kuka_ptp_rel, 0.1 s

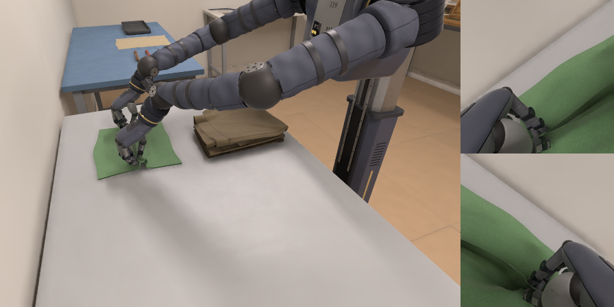R joints 59 35 -72 63 53 -42 31, 694 -237 23, 0 7 -100, 99 10 1, 4, tips 19 33 125, 21 51 126, 6 52 127, -13 47 122, -28 49 109. L joints 68 1 -94 52 38 -56 78, 674 -38 24, 2 -7 -100, -99 -10 -1, 2, tips 16 -32 125, 22 -49 125, 7 -49 126, -13 -47 122, -28 -49 109. Torso joints 731. Base. Camera 594 751 534, -22 -80 -56, -96 27 0

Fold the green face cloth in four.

R: PTP_REL {A1 0.35, A2 0.38, A3 0.10, A4 0.73, A5 0.11, A6 -0.62, A7 0.15}
R: GRIP(0.2)
L: PTP_REL {A1 1.28, A2 0.40, A3 -1.39, A4 1.16, A5 1.36, A6 -0.31, A7 0.82}
L: GRIP(0.0)
